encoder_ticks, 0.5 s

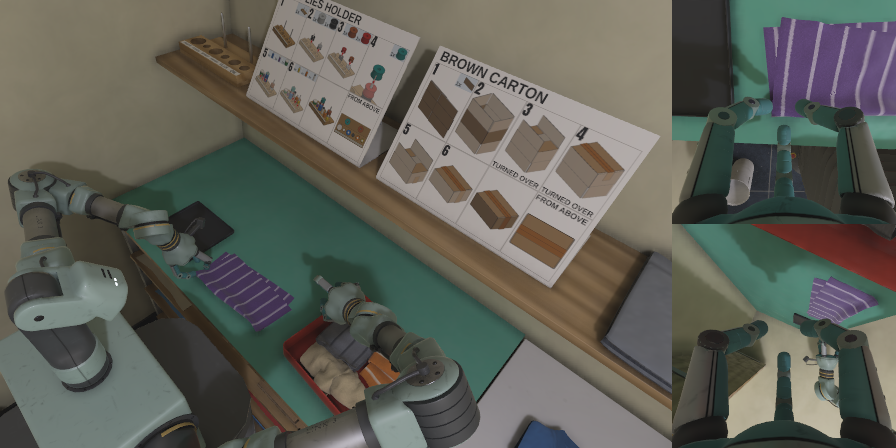R joints 120 32 -141 114 65 8 -58, 515 -22 174, 28 78 -56, -94 33 0, 43, tips 0 -30 147, 26 15 147, -26 15 147. L joints 84 82 -98 142 -145 84 -13, 365 344 56, 35 -3 -94, 55 -81 23, 32, tips 0 23 146, 21 -12 147, -21 -12 147. Torso joints 294. Base. Camera 47 -437 1043, 53 46 -71, 70 -71 6
3417,2412,441,3345,2785,2139,1385,43,0,-30,147,26,15,147,-26,15,147,3001,2981,928,3662,402,3004,1900,32,0,23,146,21,-12,147,-21,-12,147,294,0,0,2048

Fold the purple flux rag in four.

3417,2412,440,3345,2785,2139,1385,43,0,-29,147,26,15,147,-26,15,147,2956,2968,908,3654,352,2969,1940,32,0,24,146,21,-12,147,-21,-12,147,294,0,0,2048
